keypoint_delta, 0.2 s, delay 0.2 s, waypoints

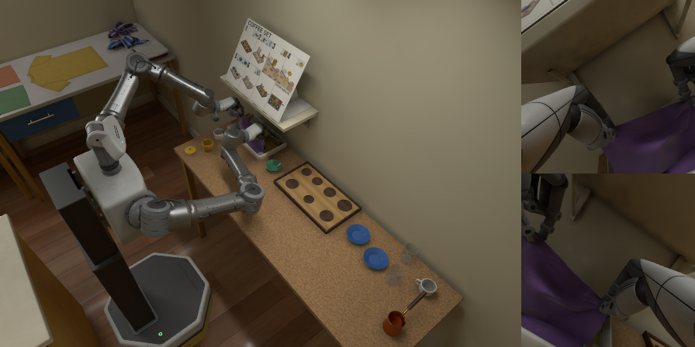R -11 1260 1408, 37 85 37, 68 -52 52, 0, tips 17 40 135, 18 54 135, 7 48 68, -12 47 61. L -119 1219 1537, 46 85 24, -70 52 -49, 0, tips 17 -41 133, 19 -57 134, 7 -49 68, -11 -47 60. Base. Camera 1360, -1 74 68, 100 1 0

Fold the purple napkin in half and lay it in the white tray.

R507507506501500499501500499t502520493i503484494m500500500r500500500 L514507511499500500499500500t501489496i501510496m500500500r500500501 B500501500
